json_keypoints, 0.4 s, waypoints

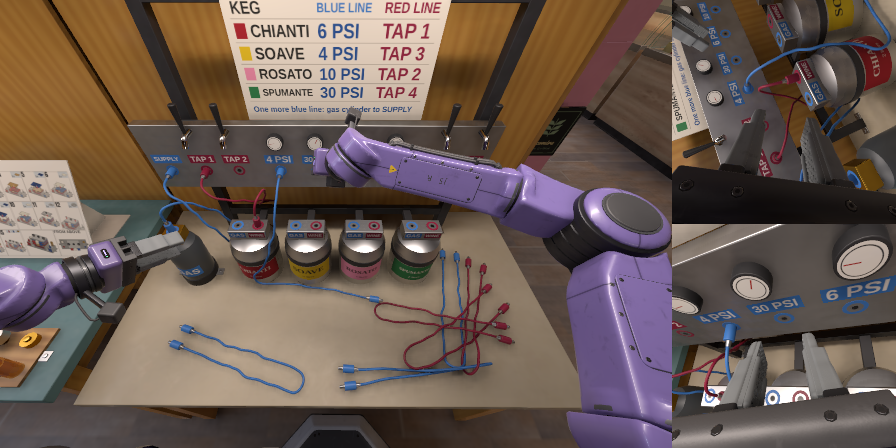R 634 30 375, 73 28 -62, 17 -96 -23, 38. L 440 335 322, 73 -57 -38, -3 53 -85, 38. Base. Head 1 48. Camera 129 1 738, 67 1 -74, 1 -100 0
{"right": {"points": [545.8, -3.0, 449.5, 629.1, 58.0, 381.8, 638.8, 2.4, 368.5]}, "left": {"points": [352.3, 403.2, 366.9, 439.5, 350.6, 297.0, 441.3, 320.1, 346.5]}, "base": [0.0, 0.0, 0.000], "head": [0.010, 0.838]}

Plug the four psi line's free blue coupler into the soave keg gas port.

{"right": {"points": [505.2, -179.9, 456.2, 582.3, -119.1, 381.4, 606.6, -171.5, 386.4]}, "left": {"points": [359.7, 242.7, 310.5, 432.6, 172.0, 240.3, 446.0, 155.8, 294.5]}, "base": [0.2, 0.0, 0.000]}
